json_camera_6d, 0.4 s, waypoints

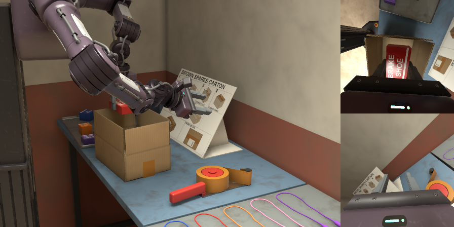R 112 -30 1487, 78 14 61, 25 82 -51, 50. L -181 -30 1715, 1 95 30, 84 -17 51, 55. Base. Camera 1511, -1 -96 -30
{"right": {"position": [0.112, -0.030, 1.487], "rotation": [0.576, -0.549, -0.606, 0.247, 0.823, -0.511], "gripper": 0.050}, "left": {"position": [-0.181, -0.030, 1.715], "rotation": [-0.539, -0.250, 0.805, 0.843, -0.168, 0.512], "gripper": 0.055}, "base": [0.000, 0.000, 0.000]}

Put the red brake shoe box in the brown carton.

{"right": {"position": [0.110, -0.031, 1.489], "rotation": [0.575, -0.550, -0.605, 0.248, 0.823, -0.511], "gripper": 0.050}, "left": {"position": [-0.181, 0.096, 1.757], "rotation": [-0.532, -0.245, 0.810, 0.847, -0.168, 0.505], "gripper": 0.046}, "base": [0.000, 0.000, 0.000]}
